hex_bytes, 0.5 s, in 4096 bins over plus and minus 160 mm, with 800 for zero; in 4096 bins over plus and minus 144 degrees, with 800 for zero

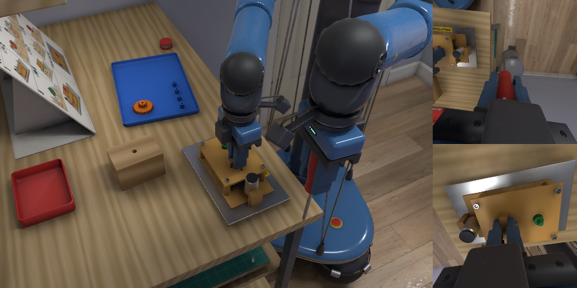R 46 652 591, 0 100 0, -45 0 89, 11. L 152 487 405, -1 100 0, 34 0 -94, 27. Base. Camera 723, 0 72 70, 100 0 0

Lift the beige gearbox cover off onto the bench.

8057FC7A2800800800FF5800800800800800800FF1800800800
